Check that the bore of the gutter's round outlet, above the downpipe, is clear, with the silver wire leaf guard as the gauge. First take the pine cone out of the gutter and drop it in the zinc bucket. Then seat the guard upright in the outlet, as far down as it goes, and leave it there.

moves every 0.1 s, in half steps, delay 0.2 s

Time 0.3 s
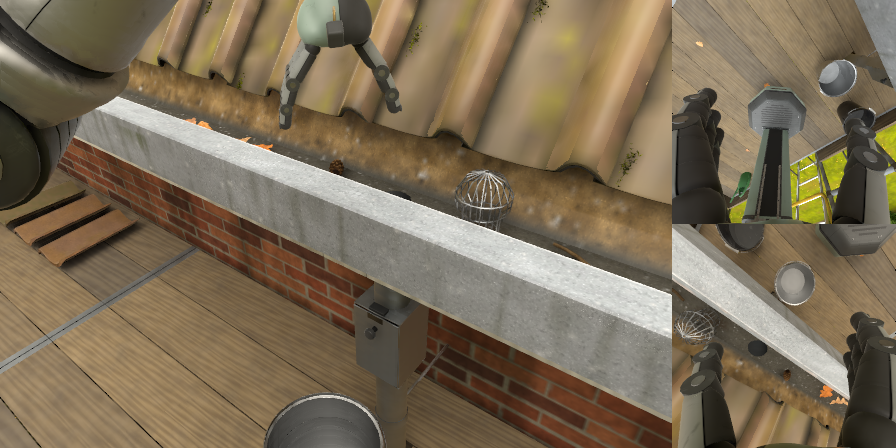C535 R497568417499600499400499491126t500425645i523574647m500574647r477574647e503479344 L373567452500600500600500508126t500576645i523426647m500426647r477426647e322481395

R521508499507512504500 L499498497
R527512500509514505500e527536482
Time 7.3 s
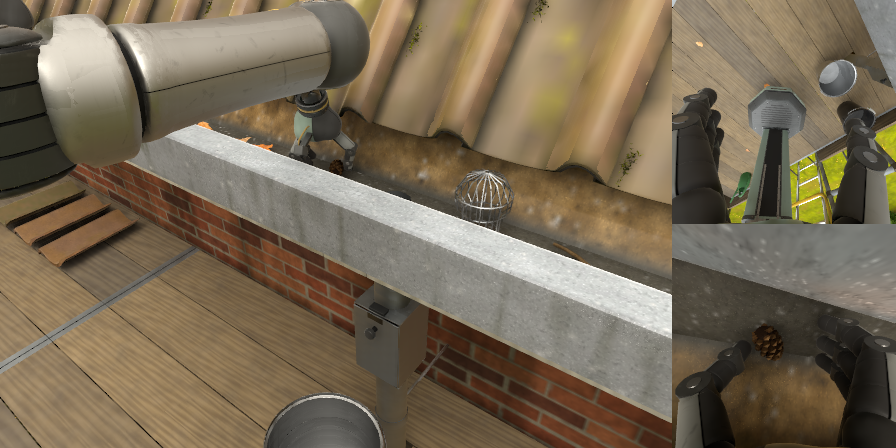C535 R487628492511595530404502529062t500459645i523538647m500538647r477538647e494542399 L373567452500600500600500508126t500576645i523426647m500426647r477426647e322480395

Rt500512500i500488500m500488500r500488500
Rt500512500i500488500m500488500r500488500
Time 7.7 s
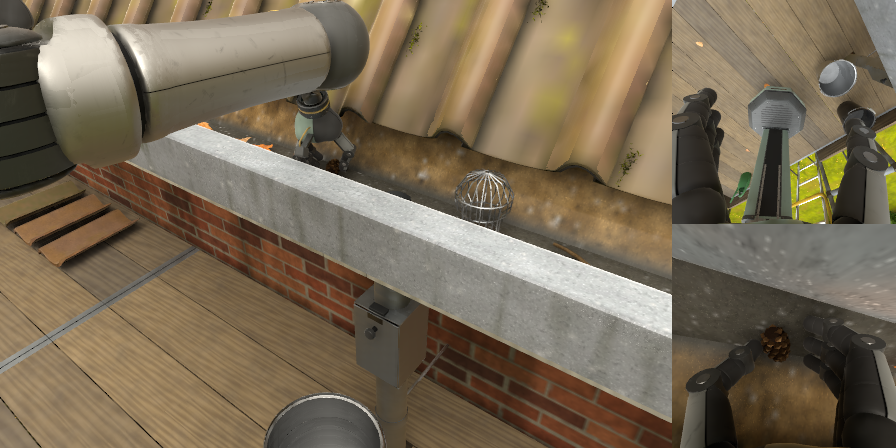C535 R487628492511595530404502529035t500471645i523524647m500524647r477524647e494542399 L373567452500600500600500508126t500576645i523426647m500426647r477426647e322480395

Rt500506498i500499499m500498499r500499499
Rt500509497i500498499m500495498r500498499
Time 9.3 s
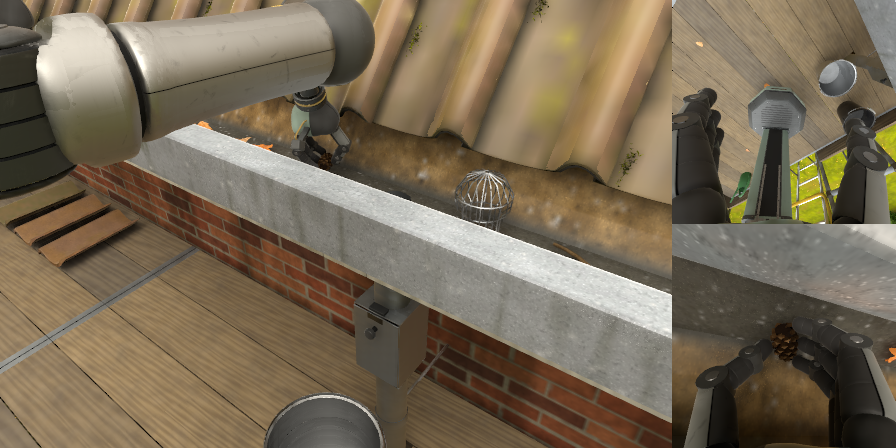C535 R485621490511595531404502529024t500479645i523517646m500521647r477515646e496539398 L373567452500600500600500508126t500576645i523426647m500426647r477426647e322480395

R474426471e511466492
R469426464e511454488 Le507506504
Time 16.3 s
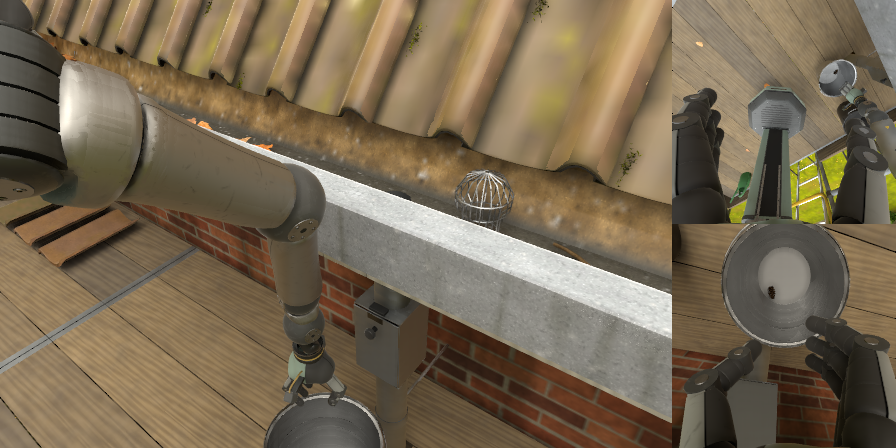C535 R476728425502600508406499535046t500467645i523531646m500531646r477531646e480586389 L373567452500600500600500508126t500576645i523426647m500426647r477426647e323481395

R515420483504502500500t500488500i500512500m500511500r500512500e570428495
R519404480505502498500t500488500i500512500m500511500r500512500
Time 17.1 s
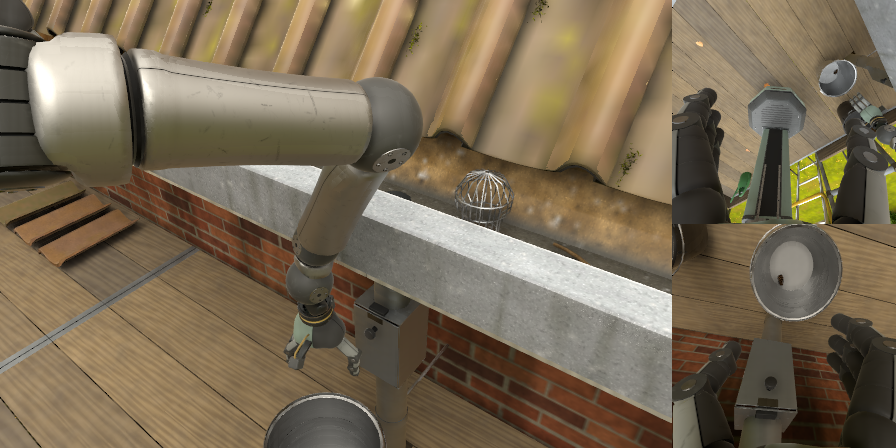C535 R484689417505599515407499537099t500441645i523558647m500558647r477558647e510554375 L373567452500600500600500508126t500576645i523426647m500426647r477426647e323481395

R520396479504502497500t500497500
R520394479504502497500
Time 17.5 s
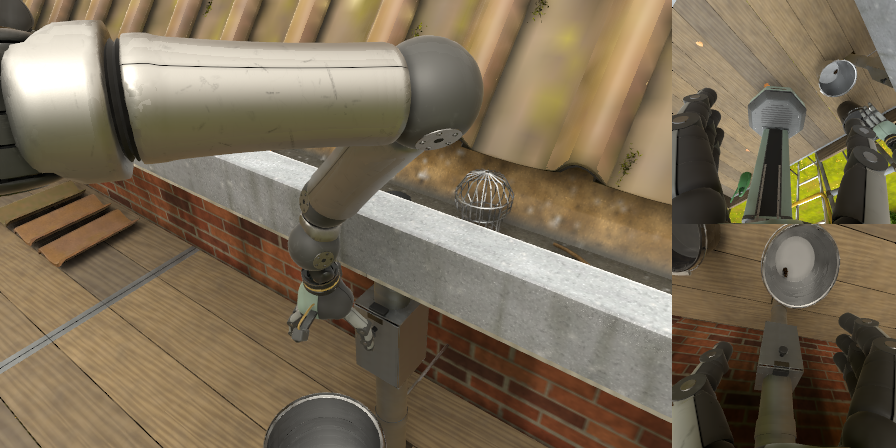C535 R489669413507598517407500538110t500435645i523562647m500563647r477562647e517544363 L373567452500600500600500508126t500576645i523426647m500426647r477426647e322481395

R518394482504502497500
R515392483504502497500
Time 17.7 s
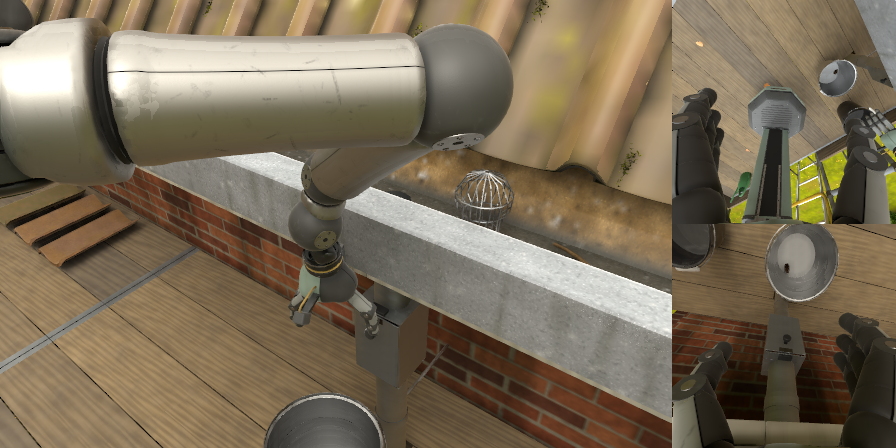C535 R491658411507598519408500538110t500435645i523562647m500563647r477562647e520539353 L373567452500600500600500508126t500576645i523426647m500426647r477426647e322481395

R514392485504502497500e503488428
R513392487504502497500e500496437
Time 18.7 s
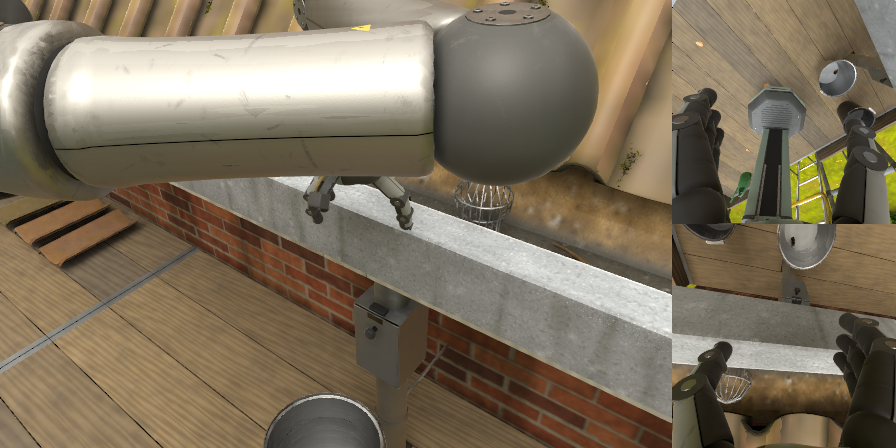C535 R506599409513595529409500541110t500435645i523562647m500563647r477562647e521526319 L373567452500600500600500508126t500576645i523426647m500426647r477426647e322480395

R596472537504502496500e497458510
R598488541506502496500e501480521
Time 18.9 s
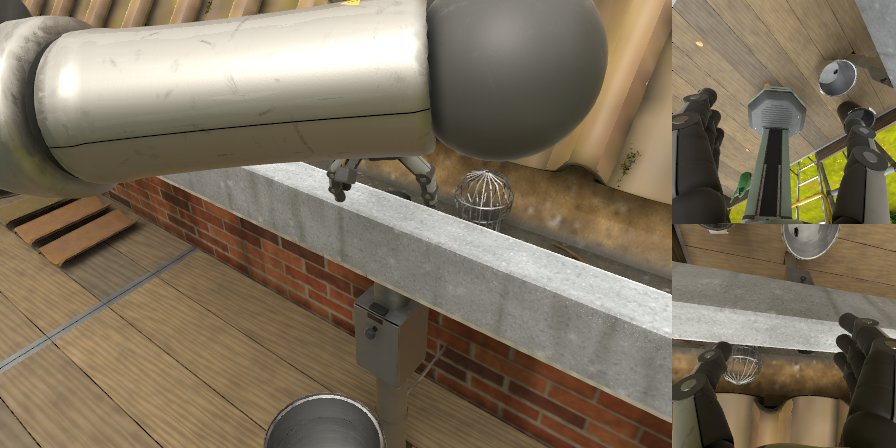C535 R516595412513595530409499542110t500435645i523562647m500563647r477562647e520521319 L373567452500600500600500508126t500576645i523426647m500426647r477426647e323481395

R596498540506502496500
R591502537506502496500
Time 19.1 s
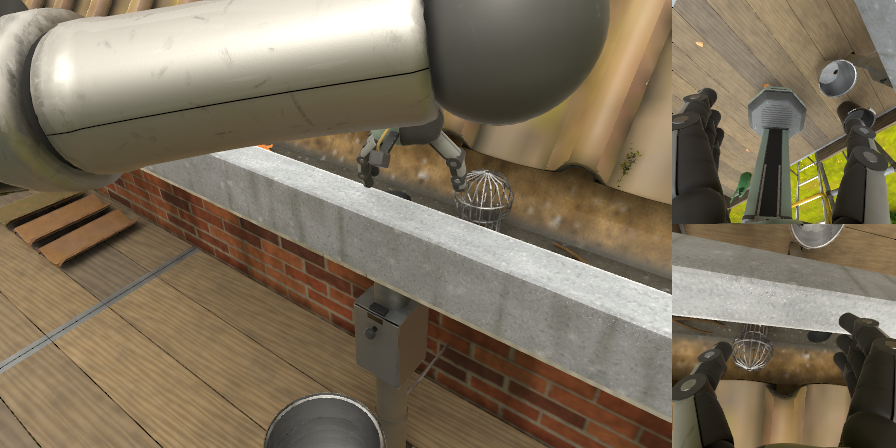C535 R527594417514594531409499542110t500435645i523562647m500563647r477562647e520518321 L373567452500600500600500508126t500576645i523426647m500426647r477426647e323481395

R579504533
R558502523504500497500
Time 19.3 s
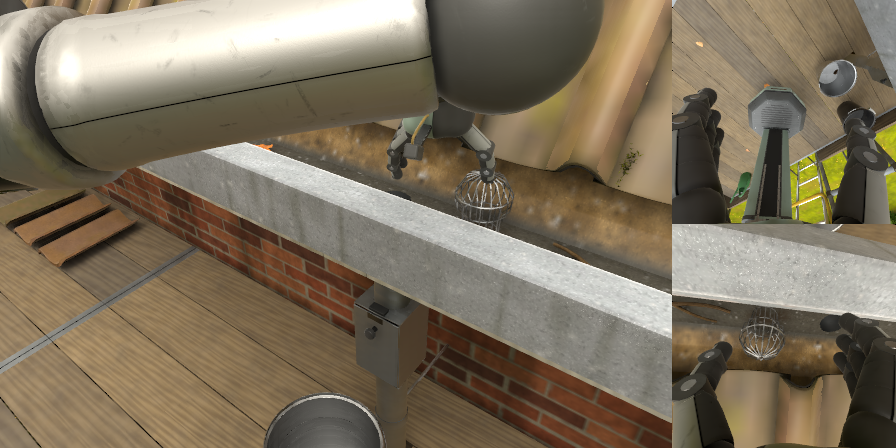C535 R537594422515593533410499543110t500435645i523562647m500563647r477562647e521519324 L373567452500600500600500508126t500576645i523426647m500426647r477426647e323481395

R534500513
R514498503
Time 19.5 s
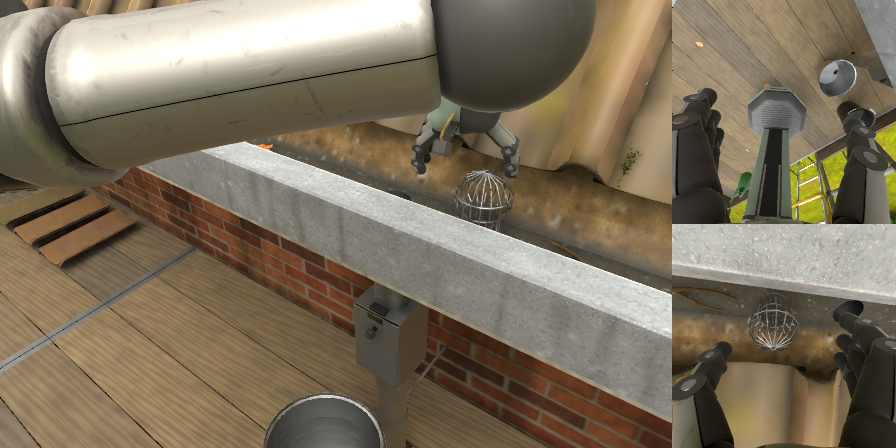C535 R544595425515593534410499543110t500435645i523562647m500563647r477562647e521520327 L373567452500600500600500508126t500576645i523426647m500426647r477426647e322481395

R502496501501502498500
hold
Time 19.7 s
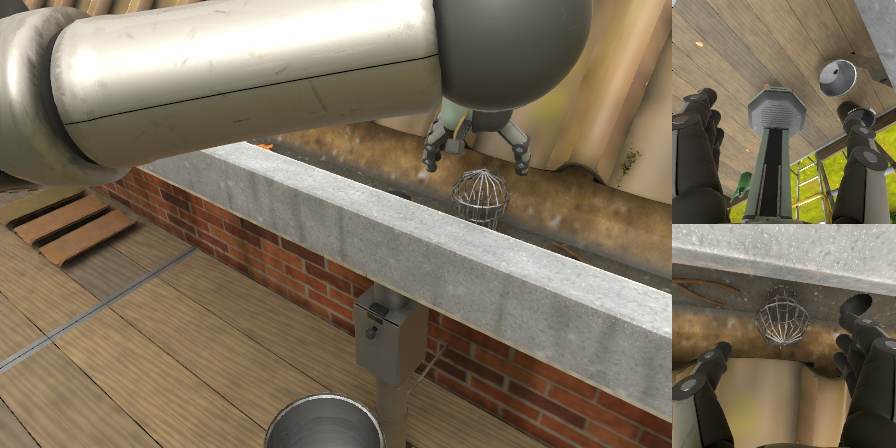C535 R547595426515593534410499543110t500435645i523562647m500563647r477562647e521520328 L373567452500600500600500508126t500576645i523426647m500426647r477426647e322481395

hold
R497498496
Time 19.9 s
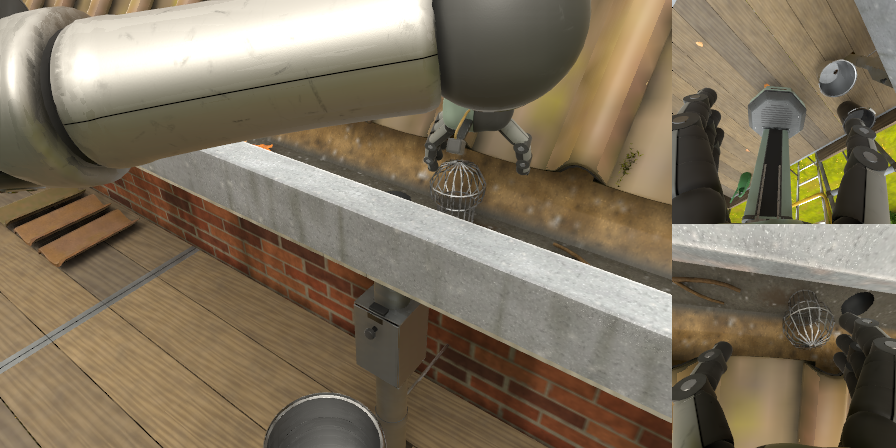C535 R547595426516593534410500543110t500435645i523562647m500563647r477562647e521520328 L373567452500600500600500508126t500576645i523426647m500426647r477426647e322481395

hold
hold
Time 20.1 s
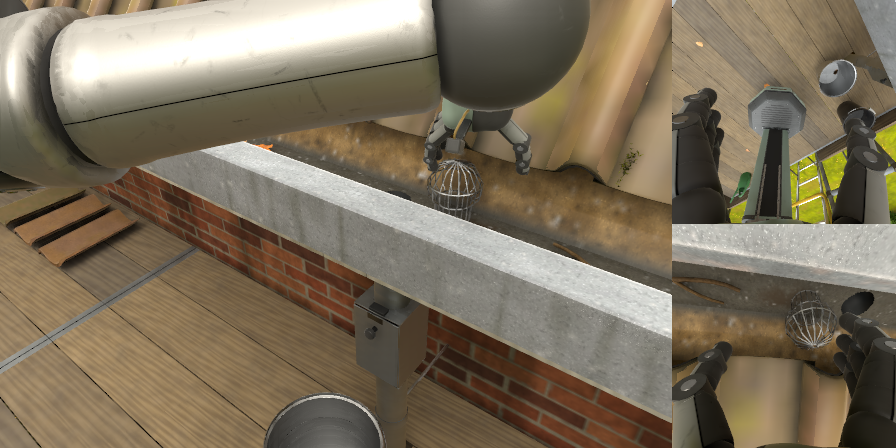C535 R547595426516593534410500543110t500435645i523562647m500563647r477562647e521520328 L373567452500600500600500508126t500576645i523426647m500426647r477426647e322481395

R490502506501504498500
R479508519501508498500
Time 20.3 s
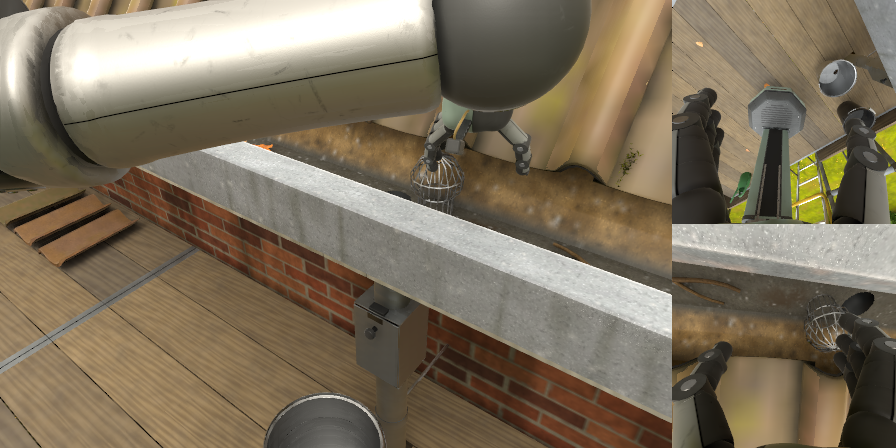C535 R547595426516592534410500543110t500435645i523562647m500563647r477562647e521520328 L373567452500600500600500508126t500576645i523426647m500426647r477426647e322481395

R462518535502514496500
R451526547503522495500
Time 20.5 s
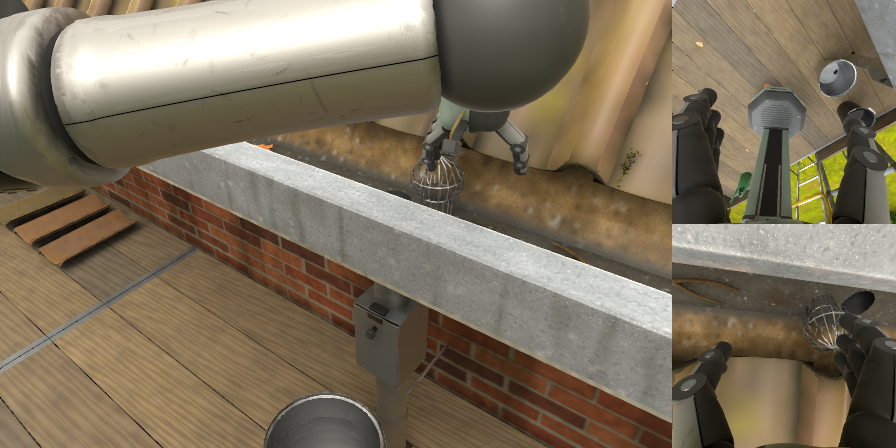C535 R545596428518592534411500546110t500435645i523562647m500563647r477562647e521521330 L373567452500600500600500508126t500576645i523426647m500426647r477426647e322481395

R443530556504526493500
R444532557504526493500
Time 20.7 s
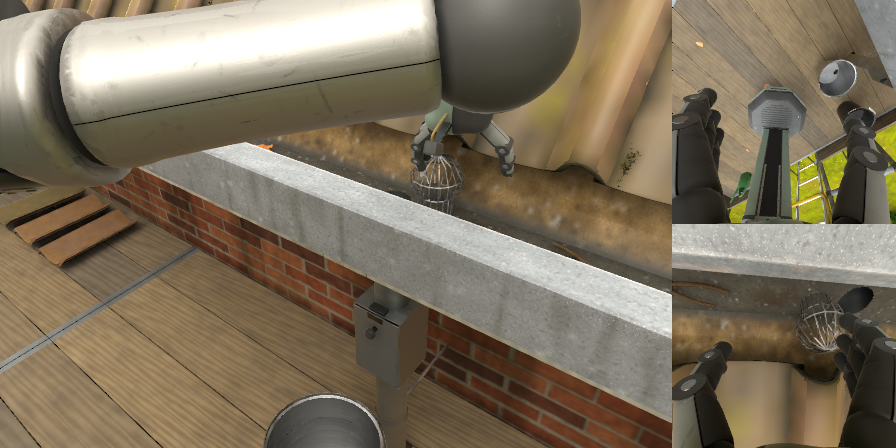C535 R540599433522592533415501553110t500435645i523562647m500563647r477562647e522524335 L373567452500600500600500508126t500576645i523426647m500426647r477426647e322481395

R456532552503520495500
R474532543504516497500
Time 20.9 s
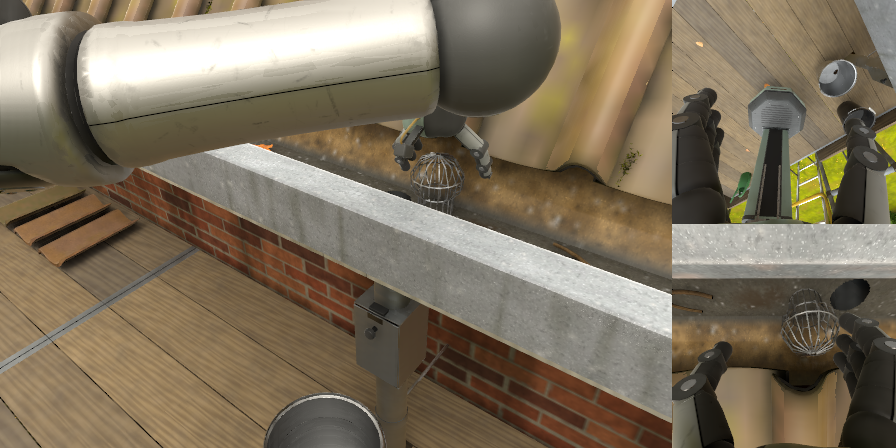C535 R535602438527591533419503559110t500435645i523562647m500563647r477562647e522526339 L373567452500600500600500508126t500576645i523426647m500426647r477426647e322481395

R496534534
R514534530501502498500
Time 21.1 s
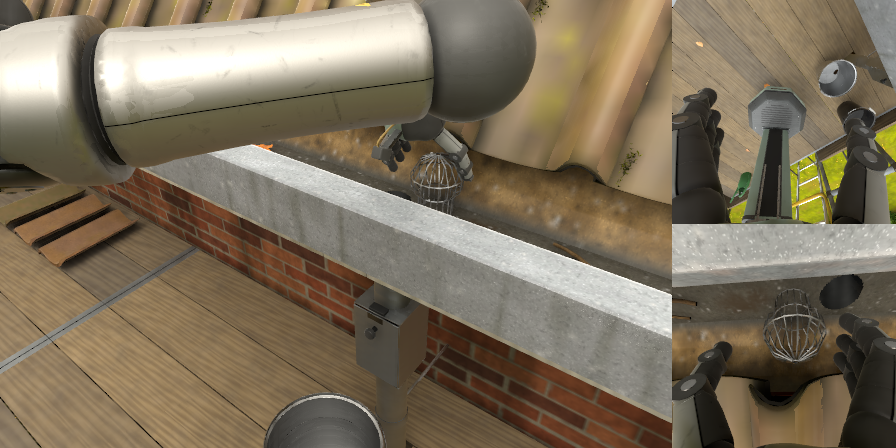C535 R531606445531590531425503566110t500435645i523562647m500563647r477562647e521532350 L373567453500600500600500508126t500576645i523426647m500426647r477426647e322481395

R518530522
R514526516t500503500i500498500m500499500r500499500
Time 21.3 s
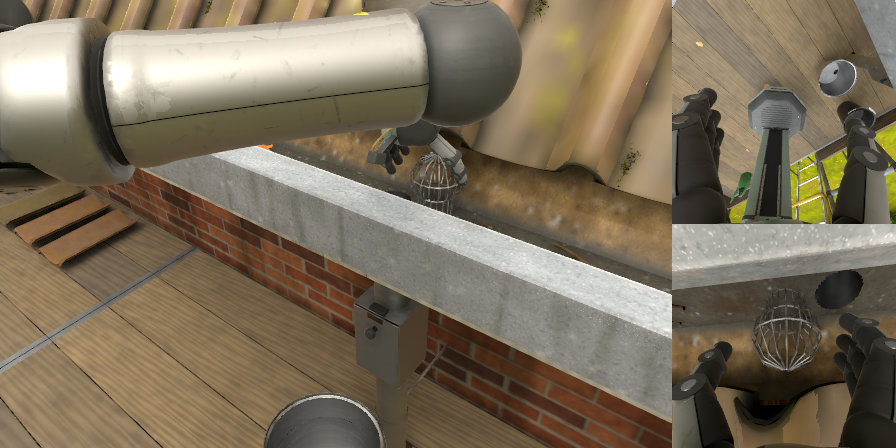C535 R532610448532590531426503567110t500435645i523562647m500563647r477562647e521534353 L373567452500600500600500508126t500576645i523426647m500426647r477426647e322481395

R512522513t500506500i500495500m500496500r500495500
R509516509t500509500i500492500m500492500r500492500
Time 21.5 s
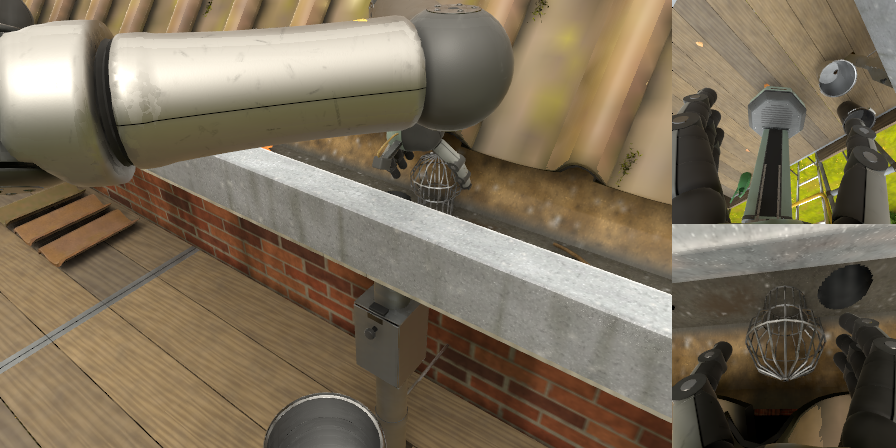C535 R534614450532590531425503567109t500435645i523562647m500562647r477562647e520536355 L373567452500600500600500508126t500576645i523426647m500426647r477426647e322481395

R504508504t500511500i500490500m500490500r500490500
Ri500489500m500489500r500489500
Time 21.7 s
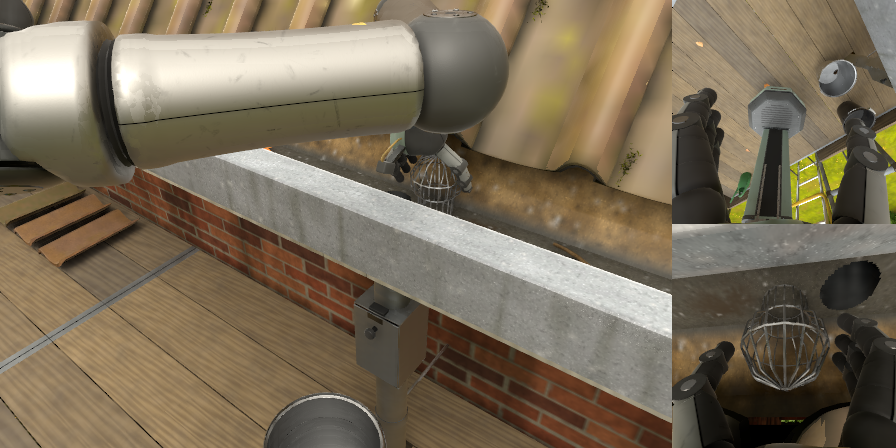C535 R535616452532590531425503567101t500440645i523558647m500559647r477558647e520537356 L373567452500600500600500508126t500576645i523426647m500426647r477426647e322481395

Rt500507500i500488500m500489500r500489500
R497496496t500503500i500495500m500497500r500496500
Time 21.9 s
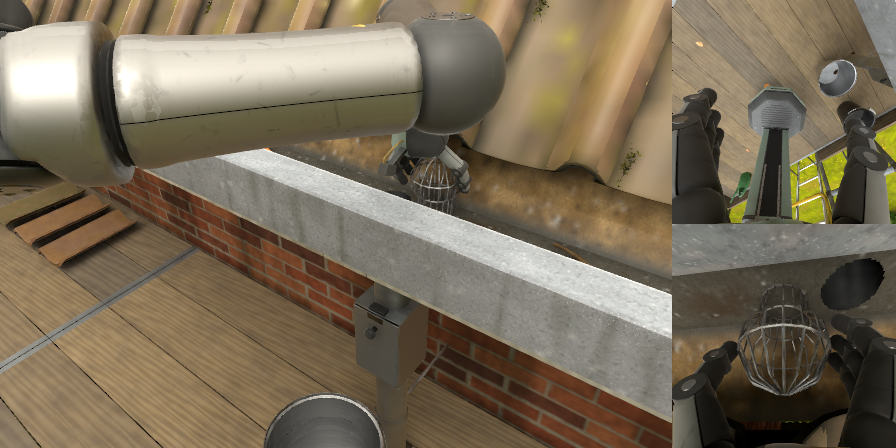C535 R536616452532590531425503566089t500445645i523552647m500552647r477552647e520537357 L373567452500600500600500508126t500576645i523426647m500426647r477426647e322481395

Rt500494500i500495500m500502500r500501500
Rt500501500i500499500m500499500r500499500
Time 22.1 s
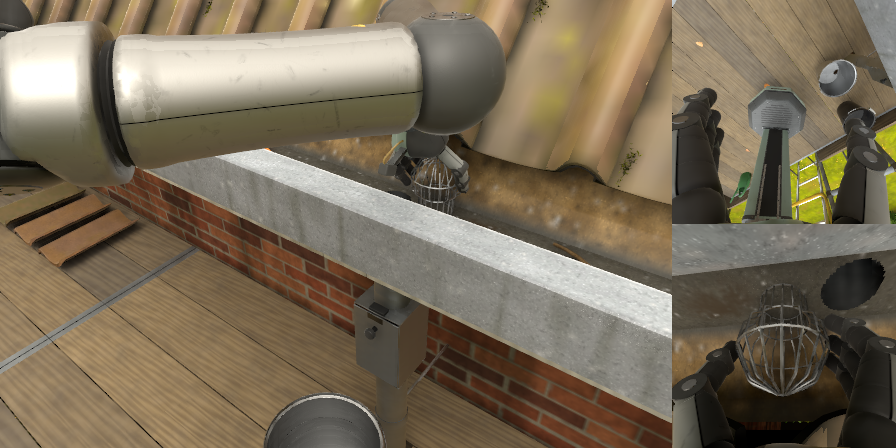C535 R535616452532590531425503566088t500445645i523546647m500551647r477549647e520537357 L373567452500600500600500508126t500576645i523426647m500426647r477426647e322481395

Rt500506501i500497500m500496500r500496500
Rt500514500i500494500m500490500r500491500
Rr500491500
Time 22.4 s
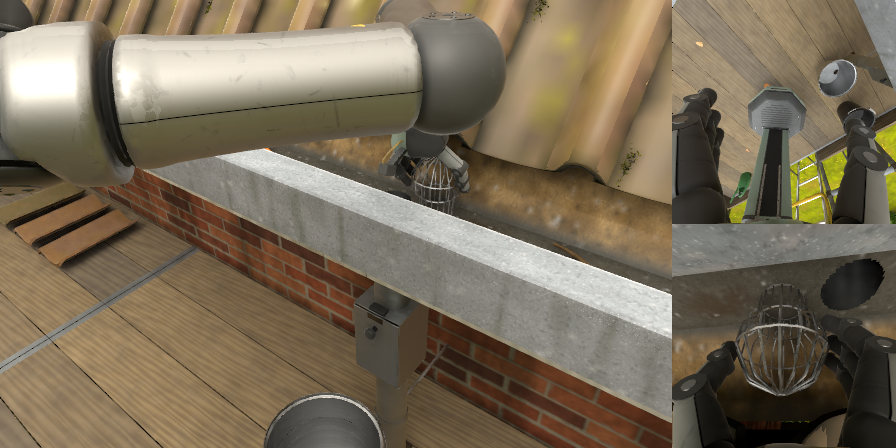C535 R535616452532590531425503566088t500444645i523545647m500550647r477549647e520537357 L373567452500600500600500508126t500576645i523426647m500426647r477426647e322481395

Rt500513500i500493500m500490500r500490500
hold
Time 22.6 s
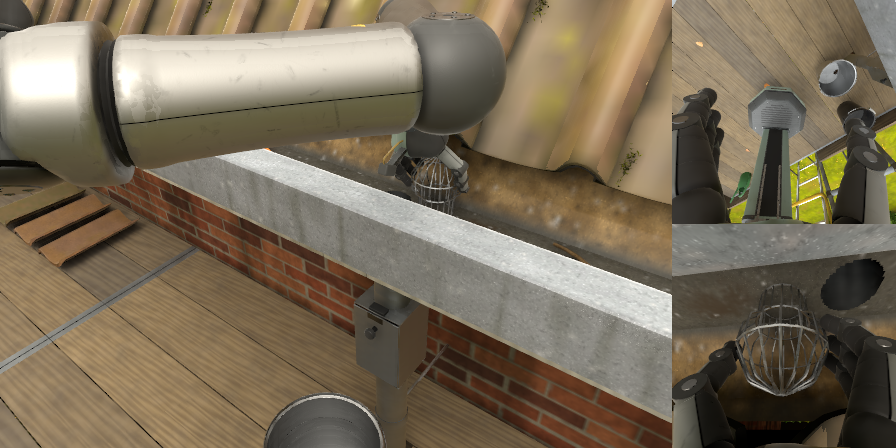C535 R535616452532590531425503566086t500446645i523543647m500549647r477548647e520537357 L373567452500600500600500508126t500576645i523426647m500426647r477426647e322481395

hold
Rm500491500
R496496498
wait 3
R492494494
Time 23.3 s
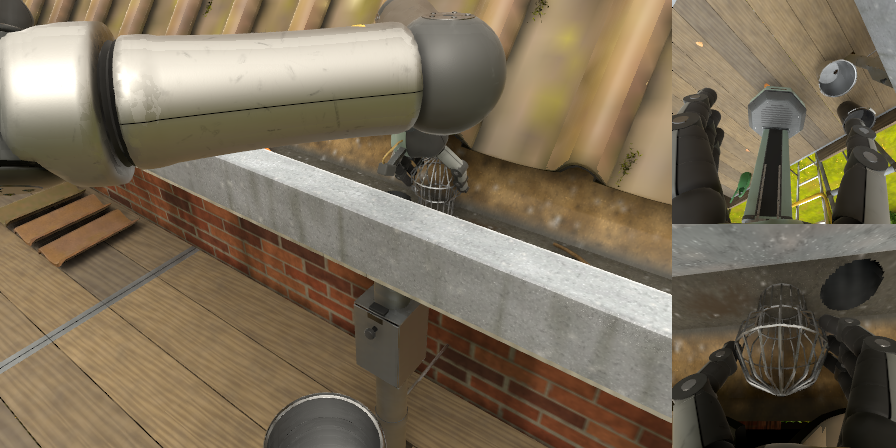C535 R535616452532590531425503566086t500445645i523543647m500549647r477548647e520537357 L373567452500600500600500508126t500576645i523426647m500426647r477426647e322481395

R488490489
R483484485
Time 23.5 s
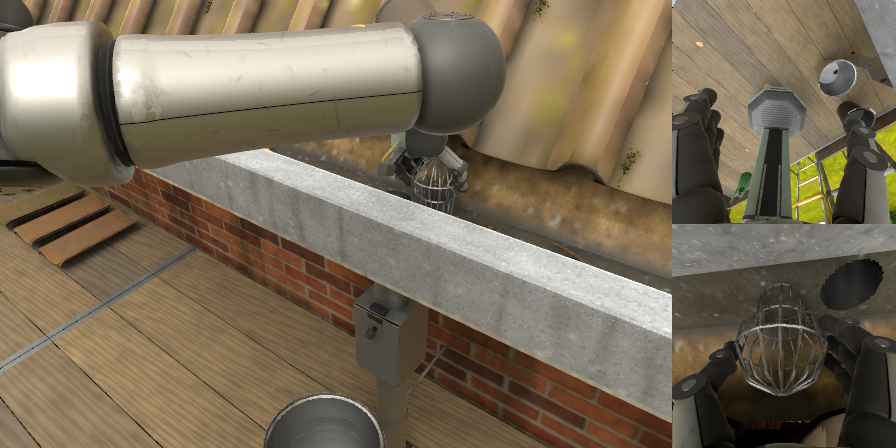C535 R535616452532590531425503566086t500445645i523543647m500549647r477548647e520537356 L373567452500600500600500508126t500576645i523426647m500426647r477426647e322481395

R477482484
R471484492
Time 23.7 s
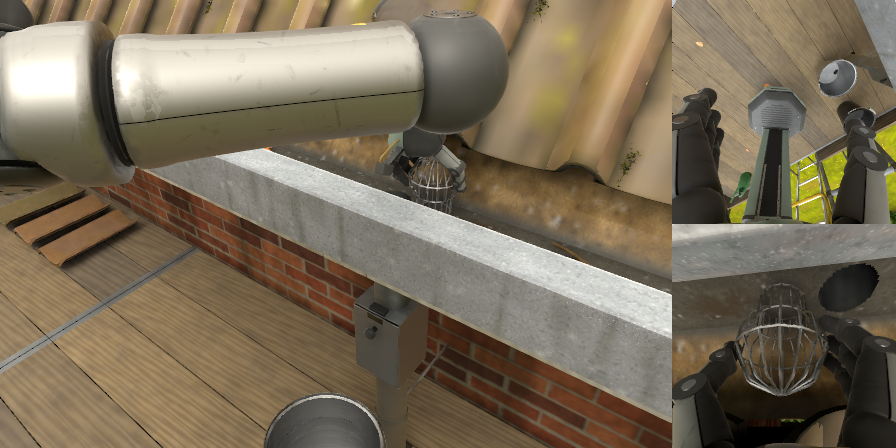C535 R533615450532590531425503567086t500445645i523543647m500549647r477548647e520536355 L373567452500600500600500508126t500576645i523426647m500426647r477426647e322481395

R467488503
R461494520
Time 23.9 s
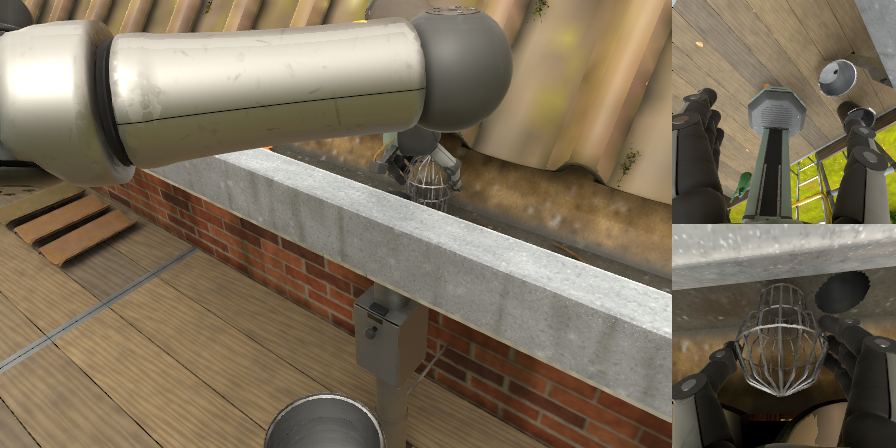C535 R531614449532589531425503566086t500445645i523543647m500549647r477548647e520536355 L373567452500600500600500508126t500576645i523426647m500426647r477426647e322481395

R455498531
R456500534
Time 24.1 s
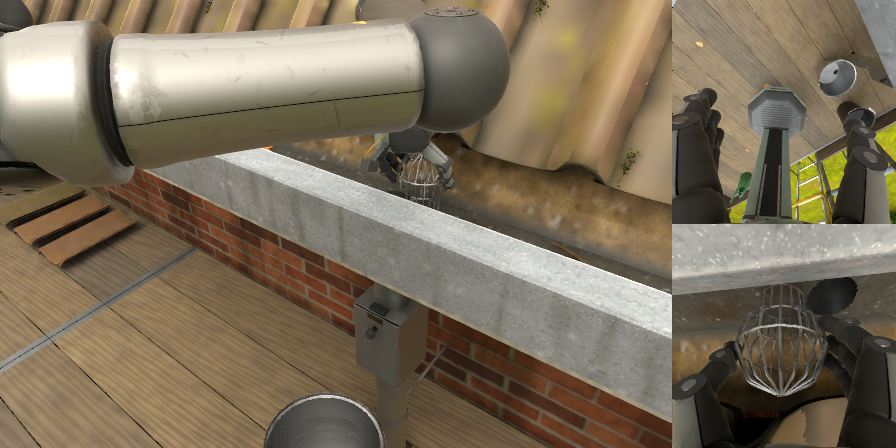C535 R526613451532589531425503566086t500445645i523543647m500549647r477548647e520537357 L373567452500600500600500508126t500576645i523426647m500426647r477426647e322481395

R463500533
R471502530e483514543
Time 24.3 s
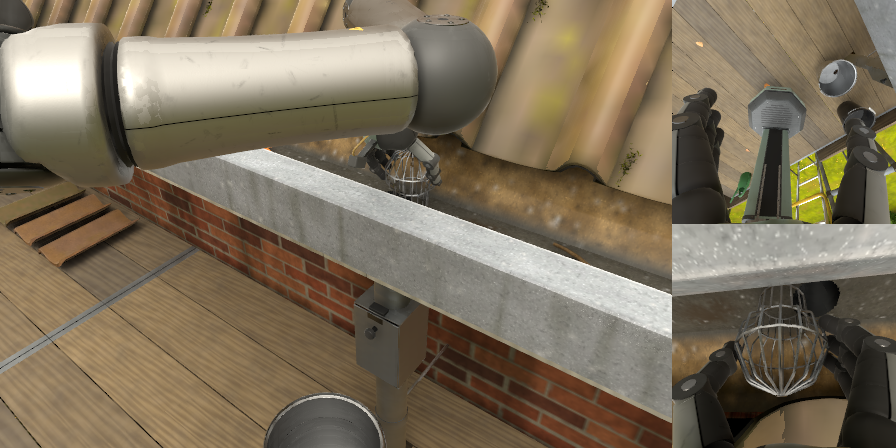C535 R523613455532589531425503566086t500445645i523543647m500549647r477548647e519538360 L373567452500600500600500508126t500576645i523426647m500426647r477426647e322481395

R480502526
R486502520
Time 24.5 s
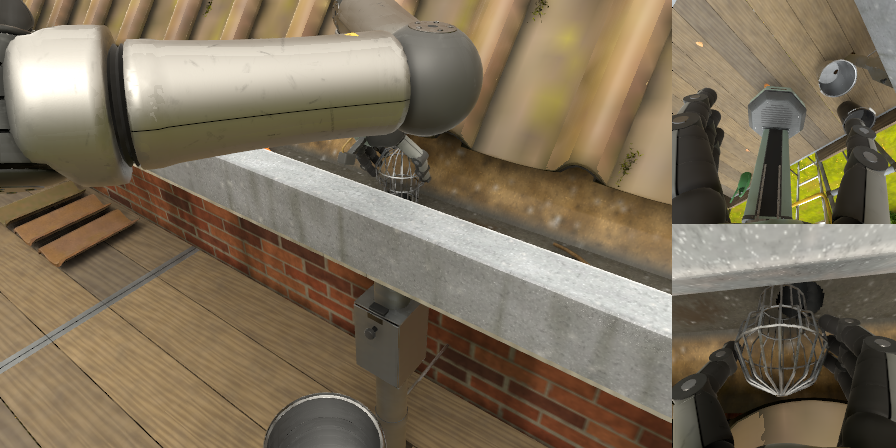C535 R519613459532590531425504566086t500445645i523543647m500549647r477548647e517541366 L373567452500600500600500508126t500576645i523426647m500426647r477426647e322480395

R490504515
hold
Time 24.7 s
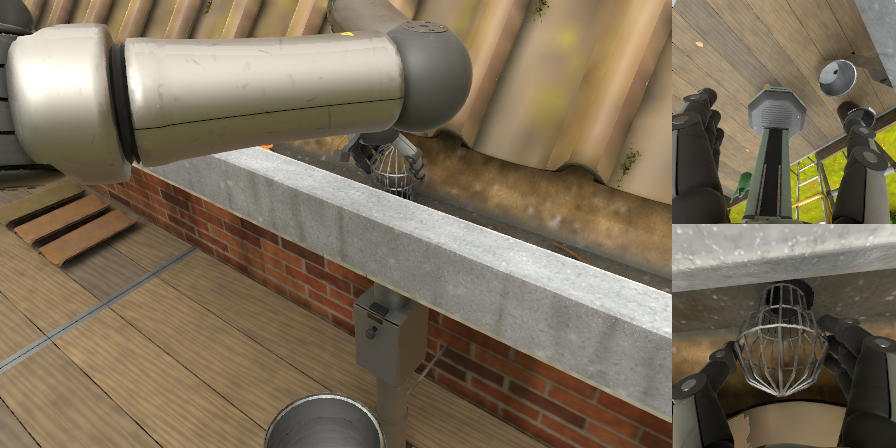C535 R517614462532590531425503566086t500445645i523543647m500549647r477548647e515542369 L373567452500600500600500508126t500576645i523426647m500426647r477426647e322480395

hold
R497496496
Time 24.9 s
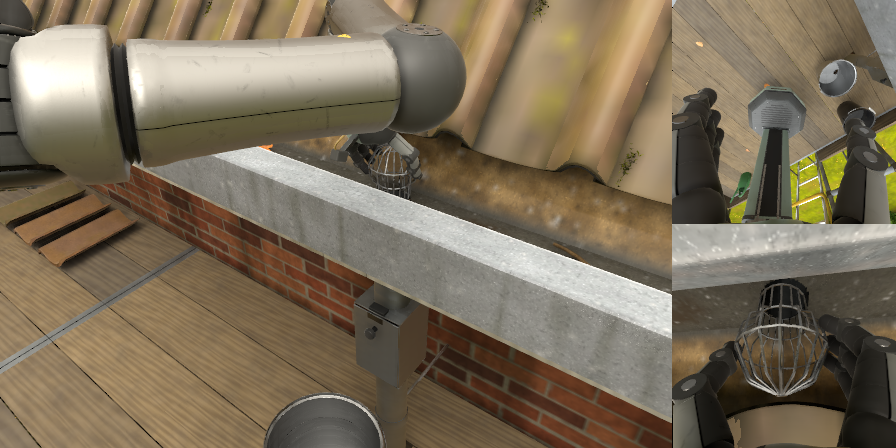C535 R517614463532589531425504566086t500445645i523543647m500549647r477548647e515543370 L373567452500600500600500508126t500576645i523426647m500426647r477426647e322480395

hold
hold
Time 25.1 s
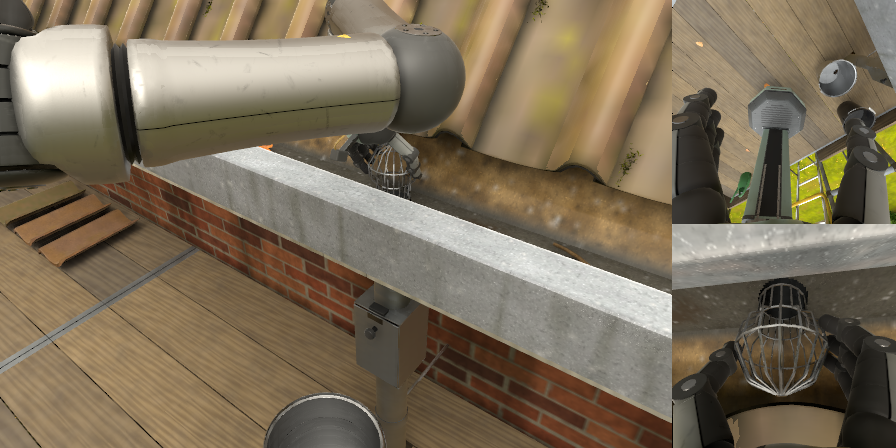C535 R517614463532589531425503566086t500445645i523543647m500549647r477548647e515543370 L373567452500600500600500508126t500576645i523426647m500426647r477426647e322480395

hold
R498498499499500502500
R499498502496500503500
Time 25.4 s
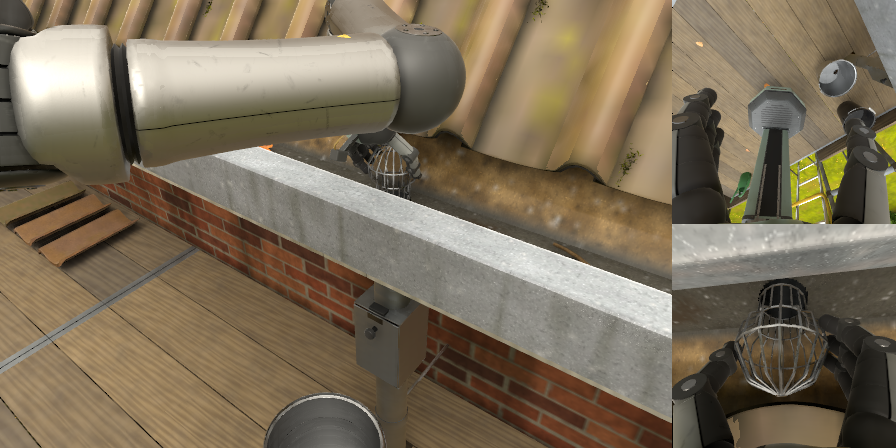C535 R517614463532589531425503566086t500445645i523543647m500549647r477548647e515543370 L373567452500600500600500508126t500576645i523426647m500426647r477426647e322480395

R499496502496500503500
R500498500496502503500
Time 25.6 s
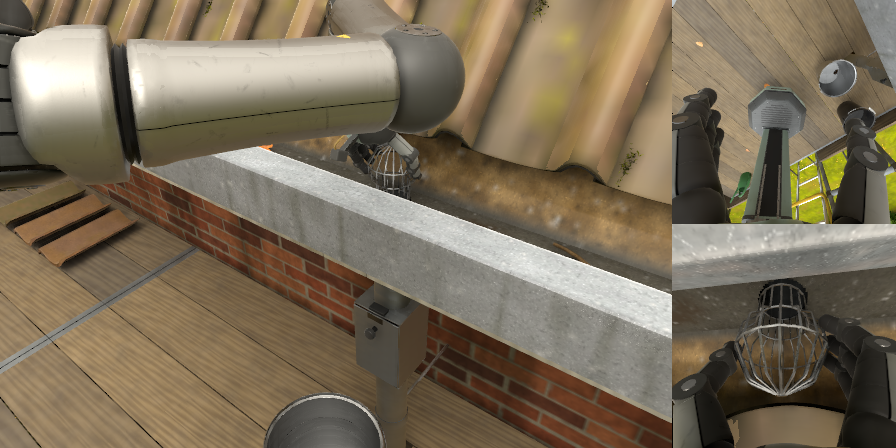C535 R517614463531590530425504566086t500445645i523543647m500549647r477548647e514543371 L373567452500600500600500508126t500576645i523426647m500426647r477426647e322480395

R498500499
R498504499499500502500
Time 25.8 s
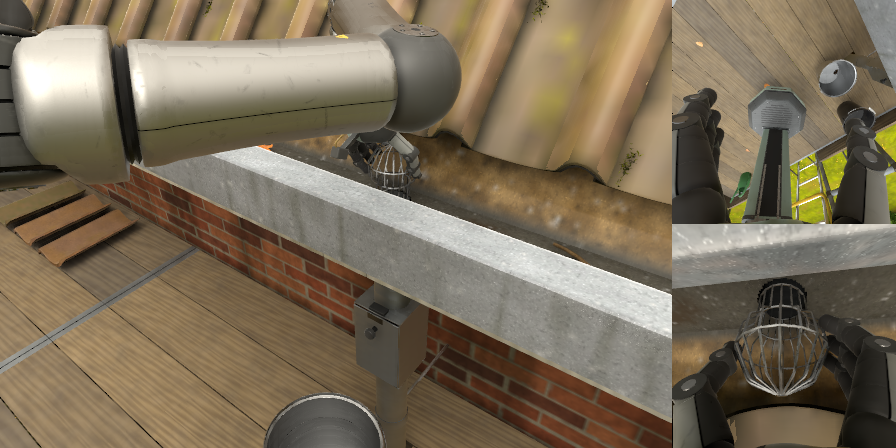C535 R517615464530591529426504567086t500445645i523543647m500549647r477548647e514543372 L373567452500600500600500508126t500576645i523426647m500426647r477426647e322480395

R499510497
R499516497
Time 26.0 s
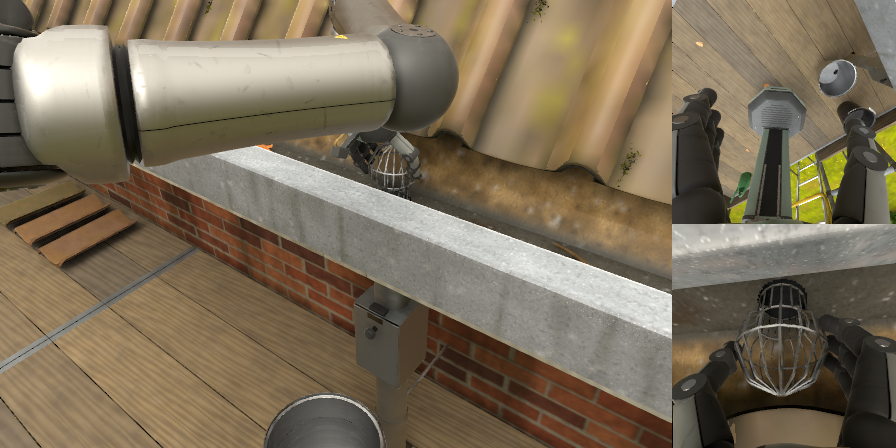C535 R517615464530591528426503567086t500445645i523543647m500549647r477548647e514543372 L373567452500600500600500508126t500576645i523426647m500426647r477426647e322480395

R499518497
R498524499
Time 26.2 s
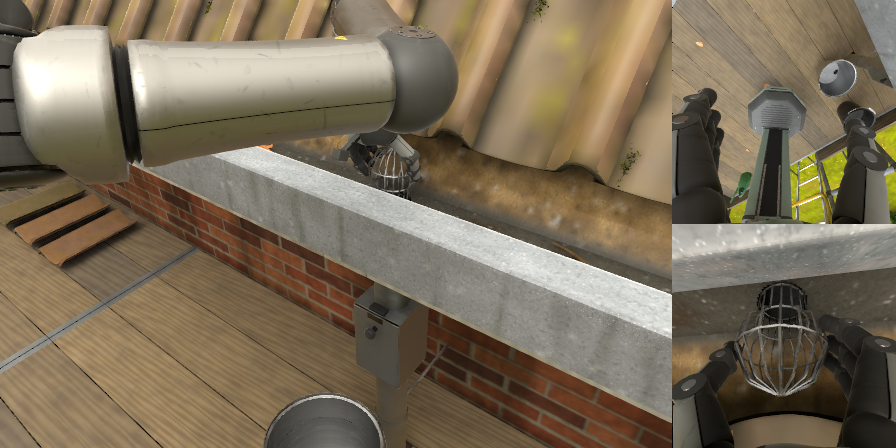C535 R517617464529591528425503567086t500445645i523543647m500549647r477548647e514544372 L373567452500600500600500508126t500576645i523426647m500426647r477426647e322480395

R497530496
R497526496499500502500
